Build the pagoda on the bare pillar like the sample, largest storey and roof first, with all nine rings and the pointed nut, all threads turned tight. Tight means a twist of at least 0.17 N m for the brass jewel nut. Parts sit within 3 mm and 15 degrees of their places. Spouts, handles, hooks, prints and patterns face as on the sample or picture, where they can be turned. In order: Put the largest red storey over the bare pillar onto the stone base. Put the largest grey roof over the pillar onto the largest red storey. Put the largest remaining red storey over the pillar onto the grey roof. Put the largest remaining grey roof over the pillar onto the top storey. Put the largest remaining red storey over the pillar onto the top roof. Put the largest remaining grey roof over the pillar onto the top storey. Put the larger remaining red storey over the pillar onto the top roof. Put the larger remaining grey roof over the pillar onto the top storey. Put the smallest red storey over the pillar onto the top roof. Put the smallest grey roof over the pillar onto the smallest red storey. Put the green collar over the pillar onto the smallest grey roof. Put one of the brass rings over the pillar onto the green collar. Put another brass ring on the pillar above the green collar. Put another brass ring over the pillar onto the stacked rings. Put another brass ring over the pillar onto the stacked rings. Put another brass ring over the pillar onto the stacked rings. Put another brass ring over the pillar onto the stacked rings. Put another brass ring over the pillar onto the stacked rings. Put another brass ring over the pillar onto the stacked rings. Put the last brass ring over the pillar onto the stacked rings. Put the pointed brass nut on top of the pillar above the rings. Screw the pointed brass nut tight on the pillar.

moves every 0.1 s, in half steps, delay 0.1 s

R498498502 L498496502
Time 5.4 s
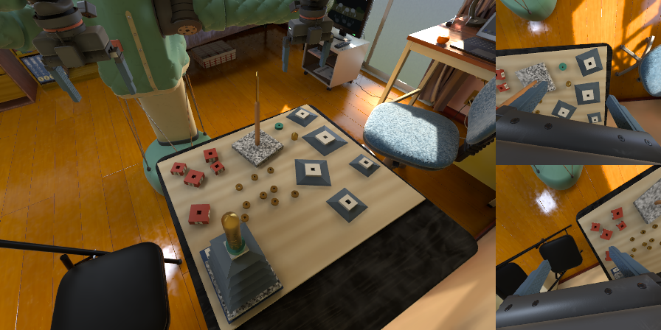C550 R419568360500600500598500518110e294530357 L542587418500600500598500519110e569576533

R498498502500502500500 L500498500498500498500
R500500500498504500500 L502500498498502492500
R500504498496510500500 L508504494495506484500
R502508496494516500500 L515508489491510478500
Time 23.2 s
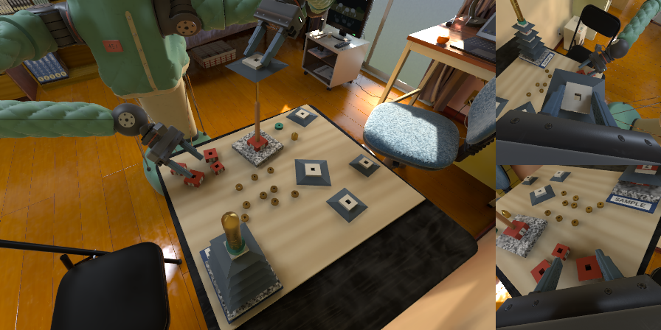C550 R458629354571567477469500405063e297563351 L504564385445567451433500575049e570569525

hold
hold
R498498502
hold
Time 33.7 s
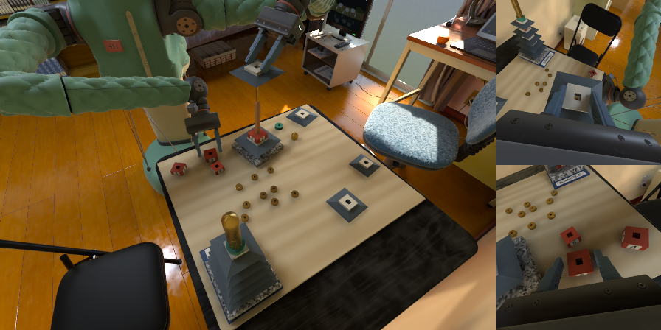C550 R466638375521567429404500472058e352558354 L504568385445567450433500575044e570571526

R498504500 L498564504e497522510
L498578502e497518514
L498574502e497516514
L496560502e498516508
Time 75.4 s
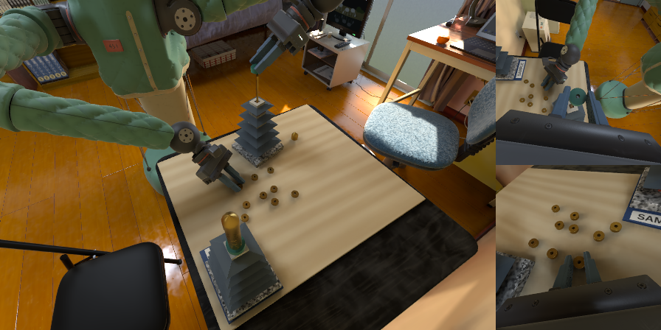C550 R492639344568567469459500409021e339550352 L504569386428567480473500596030e567539521

R498498502500500500494
hold
hold
R500490506 L498506504
R501482510 L498518504
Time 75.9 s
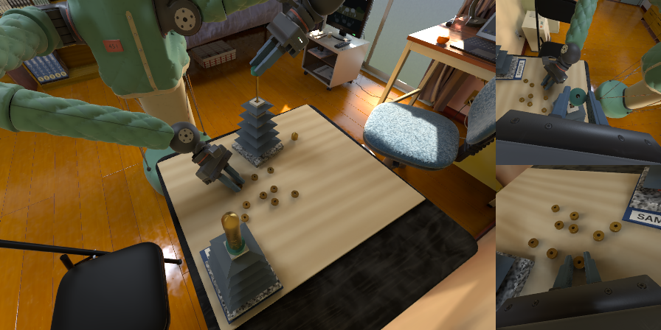C550 R492640344568567469459500409021e339550352 L504570386428567480473500596030e567539521

R505470518 L498538504
R509458524 L498556504
R510446533e521462511 L498586504
R512440539e519454513 L498598504
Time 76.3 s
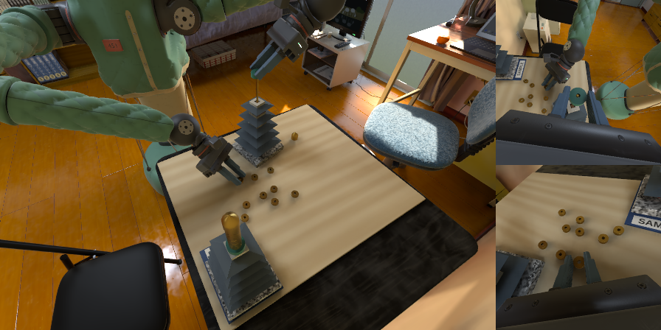C550 R493633347568567469459500409021e340547353 L504574386428565478472502596030e568544522

R508426542e515446515 L498558504
R500420546e509448514 L496530506500500498500
R496420546e507450514 L496514506
R496424546e507454514 L496508506
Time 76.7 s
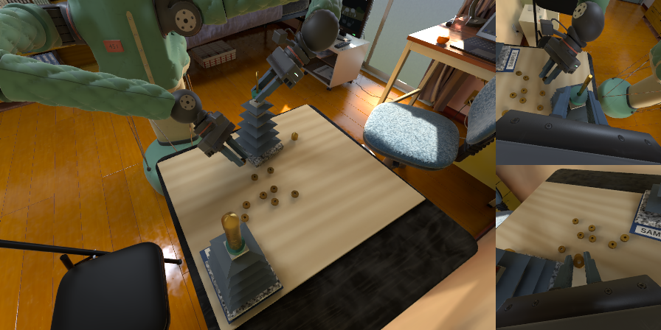C550 R495618357568567469459500409021e340533357 L504590386428567480473500596029e569549521

R498426544e509452516
R498430542e509452518 L498500504500500500518
R498426544e505452518
R496424544e507452520
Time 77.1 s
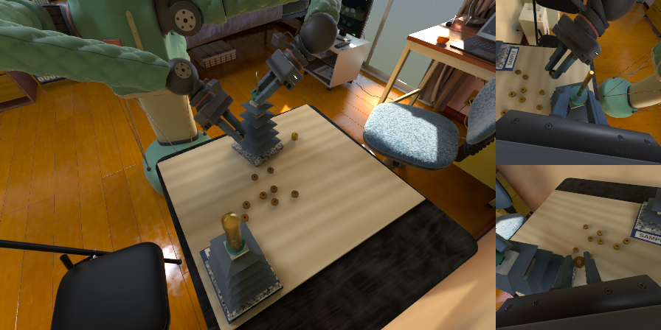C550 R495605364568567469459500409021e340524359 L504591386428567480473500596035e569549521

R498424544e507454520
R500426542e509458520 L500496504
R500428542e511458523 L510496507
R502428544e513460523 L524496509500502500500
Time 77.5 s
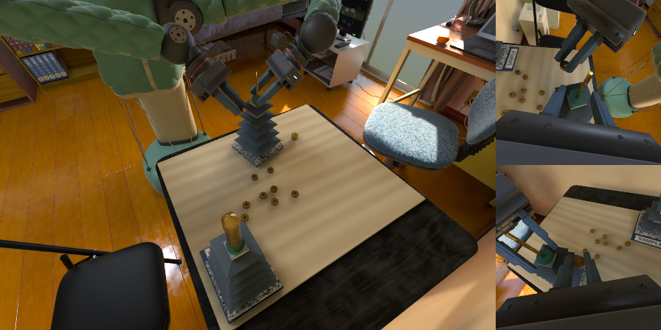C550 R494589374568567469459500409021e340512364 L504591386428567480473500596047e569549521

R508428546e517462523 L550500511500510500500
R514430545e521466523 L570504506500516500488e497472482
R516442537e525474521 L579518492500520500500e488414455
R517454529e527482517 L571530476500522498500e478372423
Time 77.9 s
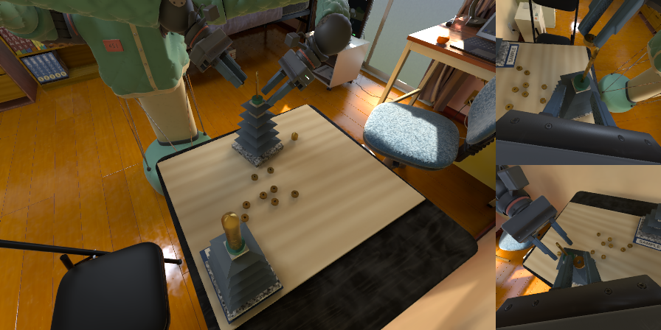C550 R496574383568567469459500409021e341502370 L514592387427567484479500598047e569550521

R513468521 L548538464500520498500e473376398
R509482514 L524540459500516498500e473410392
R507488510 L506544454500518500500e468422374
R506492506 L485550447500520500500e457424354
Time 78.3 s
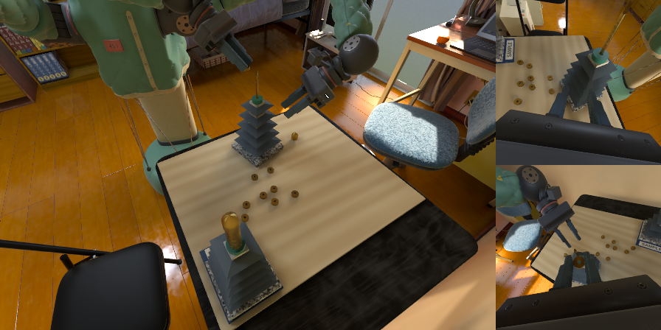C550 R500568387568567469459500409021e344498373 L525600380426567495494500600035e564527504

R502492504 L463558442500522498500e452442341
L449562443498524498500e460482352
R498496502 L448564455498524500500e471514372
L460570466500522500500e470522380
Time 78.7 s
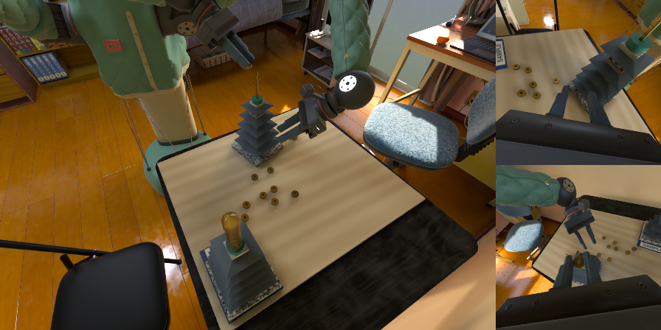C550 R501567388568567469459500409021e345498374 L519613368426567508510500599035e555515475

L473570475500518500500e473528396
L487556485498512500500
L496534494498506500500
L500518500
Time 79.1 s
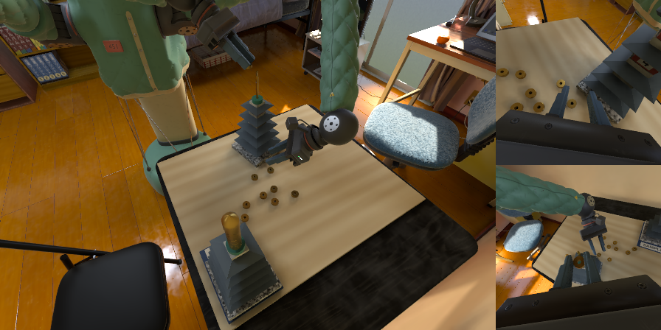C550 R501567388568567469459500409021e346498374 L513627361427566518524500597035e551519457

L500506500500500498500
hold
hold
L498498502
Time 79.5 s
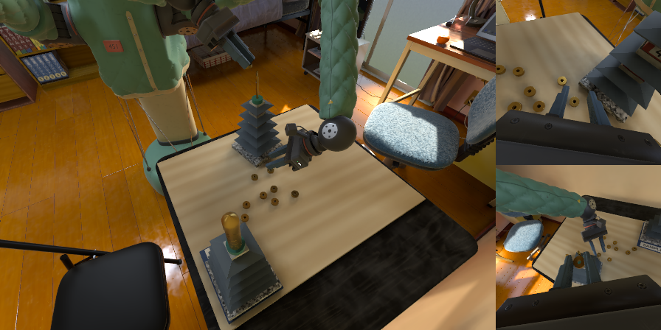C550 R501567388568567469459500409021e345498374 L513630361428567519525500597035e551520455

hold
hold
hold
L500494502
hold
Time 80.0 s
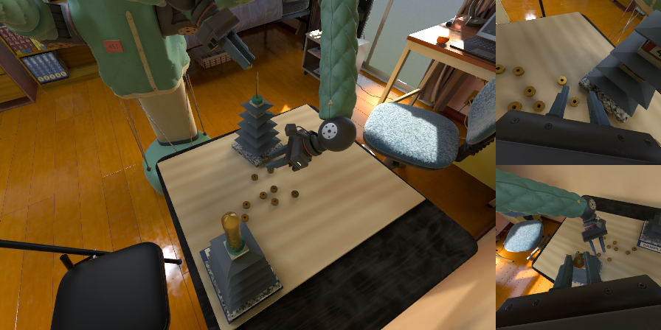C550 R501567388568567469459500409021e345498374 L513631361428567519525500597035e551520455

hold
hold
R506498498 L498508500
R514500495 L498522500
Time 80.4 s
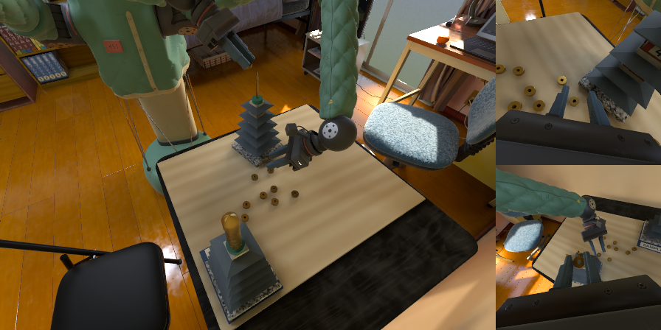C550 R501567388568567469459500409021e345498374 L514631361428567519525500597035e551520455

R522502491 L498534500
R524502491 L498536502
R516500493 L498526502
R506498498 L498512502500500500481
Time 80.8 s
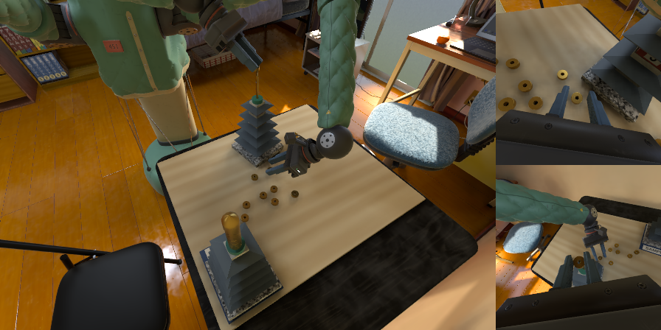C550 R506568386568567469459500409021e349500374 L514638360428567519525500597035e551524453

R500498500 L496500502
R498502502
R498506502
R498506502
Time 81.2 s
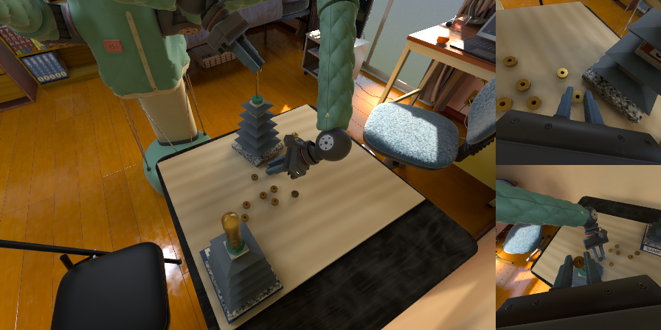C550 R507569385568567469459500409021e350500373 L513639360428567519525500597021e551525452

L500496502500500500494
hold
hold
hold
R498510502 L498490504
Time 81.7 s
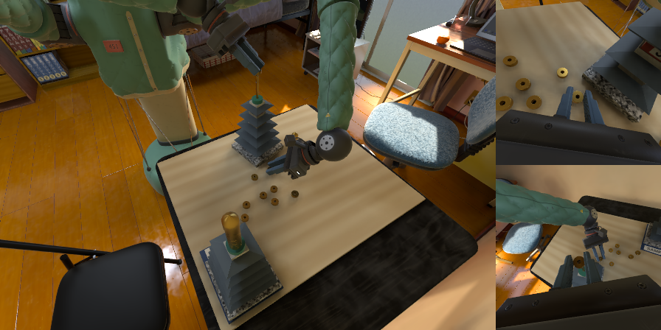C550 R507570385568567469459500409021e351501373 L514639360428567519525500597021e551525452

R498526502e516522491 L498480506
R498550504e523532487 L498464508498498500500
R498568504e525544483 L498448508498496500500e497482510
R498568504e523548481 L499432510500496500500
